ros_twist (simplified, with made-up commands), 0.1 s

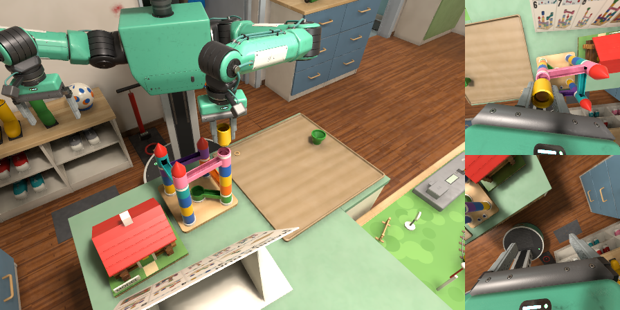R 451 -353 1071, 0 0 -100, 0 -100 0, 110. L 644 101 1069, 0 0 -100, 2 -100 0, 37. Base. Camera 1192 1 1561, -68 15 -71, 23 97 -1

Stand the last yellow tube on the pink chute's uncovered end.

right_twist: {linear: {x: 0.000, y: 0.000, z: 0.000}, angular: {x: 0.00, y: 0.00, z: 0.00}}
right_gripper: {position: 0.110}
left_twist: {linear: {x: 0.000, y: -0.001, z: -0.060}, angular: {x: 0.00, y: 0.00, z: 0.00}}
left_gripper: {position: 0.027}
cmd_vel: {linear: {x: 0.000, y: 0.000}, angular: {z: 0.00}}
